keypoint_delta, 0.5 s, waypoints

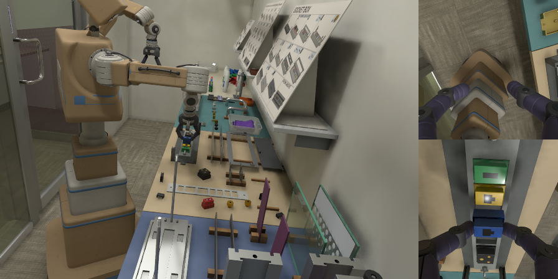R -39 562 1267, 1 95 31, -100 0 1, 28, tips 0 -23 145, 0 22 146. L -286 344 1595, 0 100 0, 96 0 -27, 45, tips 0 31 146, 0 -31 146. Base. Camera 627, 5 40 91, 99 -12 0

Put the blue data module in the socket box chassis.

R501504500485499500515500500t500516494i500478491 L500500500496500502505500499t500500500i500500500 B500500500
